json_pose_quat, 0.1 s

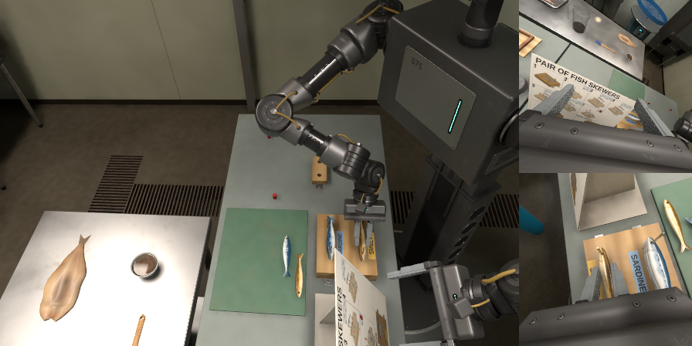R 319 59 76, 30 45 -84, 84 -55 0, 20. L 488 349 416, 60 -47 -64, -42 -87 25, 110. Base. Camera 788 520 1164, -24 -59 -77, -88 46 -8
{"right": {"position": [0.319, 0.059, 0.076], "rotation": [0.134, -0.843, -0.456, -0.251], "gripper": 0.020}, "left": {"position": [0.488, 0.349, 0.416], "rotation": [0.202, 0.893, -0.152, 0.372], "gripper": 0.110}, "base": [0.000, 0.000, 0.000]}

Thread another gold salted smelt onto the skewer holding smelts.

{"right": {"position": [0.318, 0.060, 0.074], "rotation": [0.135, -0.843, -0.456, -0.251], "gripper": 0.015}, "left": {"position": [0.488, 0.350, 0.415]}}
